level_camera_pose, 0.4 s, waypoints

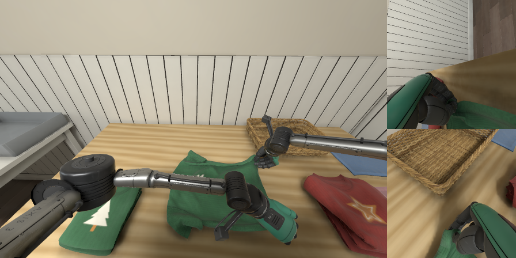R 282 456 416, -45 83 32, 89 39 23, 0, tips 5 54 118, 18 47 122, 4 61 128, -12 49 121, -27 51 109. L 240 454 157, 40 82 40, -70 -1 72, 0, tips 17 -50 121, 18 -61 127, 4 -51 124, -13 -49 122, -27 -51 109. Base. Head 0 29. Camera 527, 0 57 82, 100 0 0
R571614354455583532589539523000t500500500i500500500m500500500r500500500l500500500 L560613289540582540430499572000t500500500i500500500m500500500r500500500l500500500 B500500500 E500500

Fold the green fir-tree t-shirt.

R577621353457586527590538522000t514517490i501490495m501485492 L567620288537585538429499571000t502478487i502525490m501506497
